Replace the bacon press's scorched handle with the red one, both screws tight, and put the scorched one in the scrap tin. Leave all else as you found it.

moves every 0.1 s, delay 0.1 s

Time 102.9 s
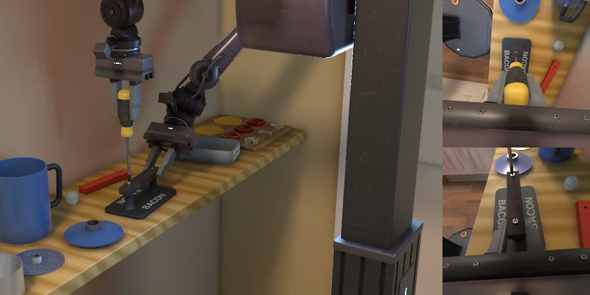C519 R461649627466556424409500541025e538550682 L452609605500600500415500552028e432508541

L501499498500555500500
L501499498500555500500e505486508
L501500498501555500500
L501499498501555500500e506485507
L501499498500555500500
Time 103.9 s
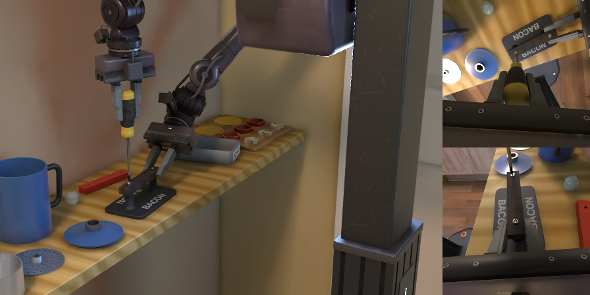C519 R461649627466556424409500541025e538550682 L452609604500600500588500548028e437492547

L499500498500555500500e500501501
L499499498500555500500e499502500
L500499499501554500500e500501501
L500499499501555500500e499502500
L500500499500555500500e499502500
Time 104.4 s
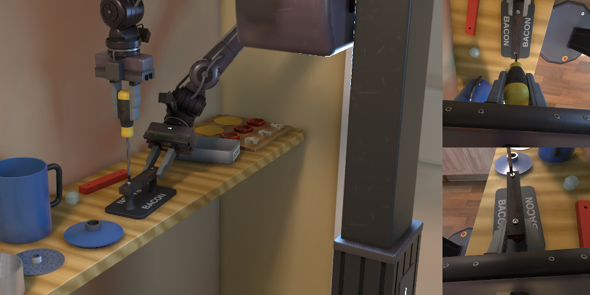C519 R461649627466556424409500541025e538550682 L451609604500600500585500448028e438491547

L499500499500555500500e501502503
L499500499500551500500
L500503499500532500500
L501507498
L501506498
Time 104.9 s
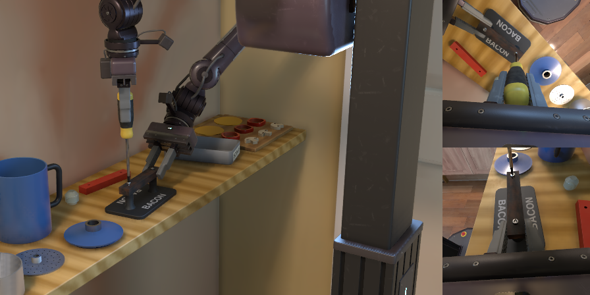C519 R461649627466556424409500541025e538550682 L451609605500600500512500401028e439490549

L501506498500500500500
hold
hold
L501506497500476500500
L501506497500453500500
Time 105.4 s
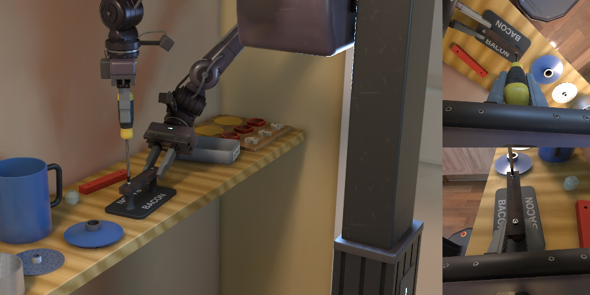C519 R461649627466556424409500541025e538550682 L451609605500600500515500401028e439490549

L501506497500446500500
L501505497501445499500
L501505497501444500500
L502505497500444500500
L501505498500444500500
